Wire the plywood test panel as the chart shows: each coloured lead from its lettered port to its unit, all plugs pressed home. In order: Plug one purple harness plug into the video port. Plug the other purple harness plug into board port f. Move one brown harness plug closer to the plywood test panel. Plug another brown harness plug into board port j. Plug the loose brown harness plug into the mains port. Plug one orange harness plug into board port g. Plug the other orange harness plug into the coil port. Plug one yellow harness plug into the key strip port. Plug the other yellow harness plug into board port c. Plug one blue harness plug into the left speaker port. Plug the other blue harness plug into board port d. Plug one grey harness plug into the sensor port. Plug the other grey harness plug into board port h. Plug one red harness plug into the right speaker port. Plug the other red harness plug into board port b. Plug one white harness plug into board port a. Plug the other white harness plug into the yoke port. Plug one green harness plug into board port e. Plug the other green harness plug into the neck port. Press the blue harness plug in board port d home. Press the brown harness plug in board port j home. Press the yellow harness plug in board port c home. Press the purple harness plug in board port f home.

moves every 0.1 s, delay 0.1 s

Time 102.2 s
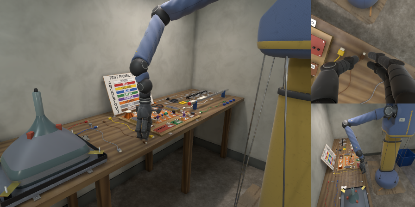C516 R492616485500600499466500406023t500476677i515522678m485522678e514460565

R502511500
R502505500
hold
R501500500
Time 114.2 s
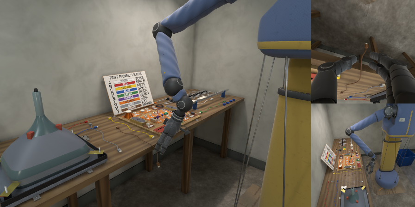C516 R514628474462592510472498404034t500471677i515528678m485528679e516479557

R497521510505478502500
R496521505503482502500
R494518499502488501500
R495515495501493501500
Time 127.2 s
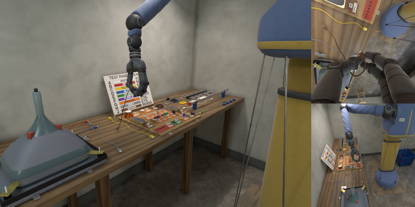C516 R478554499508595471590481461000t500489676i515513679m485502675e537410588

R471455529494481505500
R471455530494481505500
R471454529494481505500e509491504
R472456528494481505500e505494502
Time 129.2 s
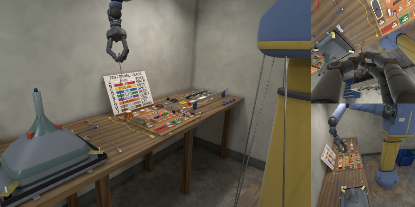C516 R454517523512591459598495518000t500489676i515512679m485502675e544400591

hold
hold
R502500499
R507500496499499500500t500516493i500477488m500493496
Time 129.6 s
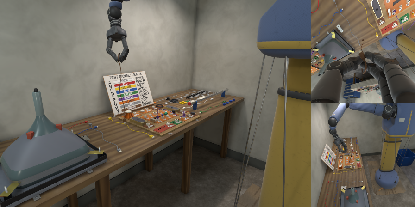C516 R454517523512591459598495518000t500489676i515512679m485502675e544400591

R513500492498498500500t500522489i500472485m500488493
R523501485495496501500
R532502478493494502500t500522489i500472485
R541502471491492503500m500490495
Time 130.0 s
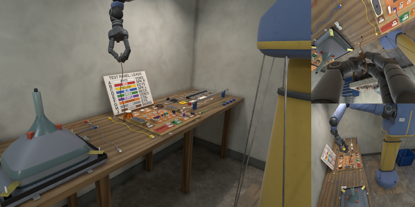C516 R461517519513589456598496522000t500489676i515512678m485500673e549397593

R547502467489491503500e521495509
R550502465488490503500e520499509
R549502465488490503500e519499509
R549503465488491503500t500525486i500476489e518498508
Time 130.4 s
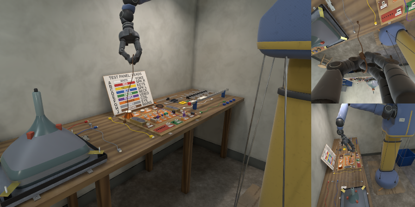C516 R479518505516582446594505535000t500490676i515512678m485499673e557395597

R550503465488491504500e518499507
R550502465488491504500
R550503465488491504500
R549505468488492505500
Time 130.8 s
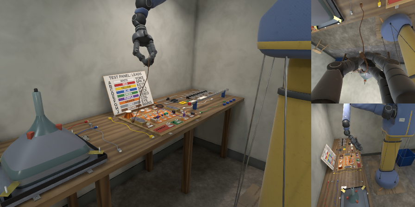C516 R499518490519574436588516545000t500490675i515513679m485500674e564395599

R547508473489492505500e511501506
R545514485491492506500e510502504
R543522496494492507500
R541530510497492508500
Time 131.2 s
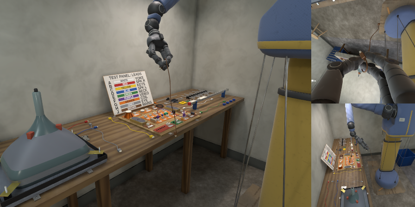C516 R518523481521567429581530551000t500491675i515513679m485500674e567395600

R539535519500492509500
R537538525501493509500
R537538525502493509500e501497499
R537538526502492509500e500499500
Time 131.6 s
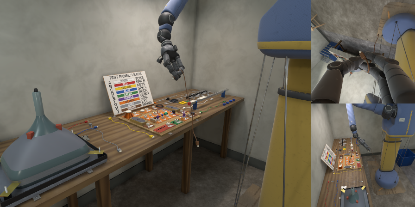C516 R533537489520569430570539559000t500491675i515513679m485500674e568392600

R537538527502492508500e496500499
R537536530503492508500e496499498
R536532532504491507500e497496499
R535526536505491506500e498492498
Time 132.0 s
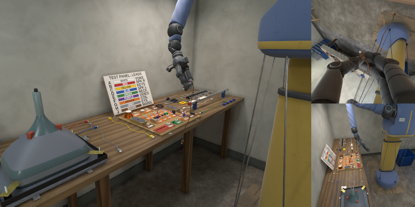C516 R549553501519573435558545568000t500491675i515513679m485500674e567392599

R535521540506491505500e501490498
R534519544507491505500e504488499
R534517545507491504500
R533517546507491504500
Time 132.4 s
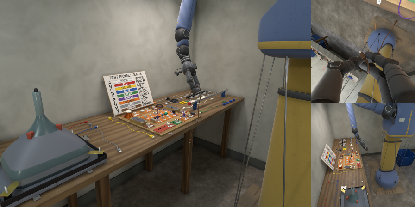C516 R563561518521579443545544578000t500491675i515513679m485500674e567388599

R533516546507490504500e498492497
R533516545508490503500e498495498
R532516544508490503500e497498498
R526515541509490502500e493499497
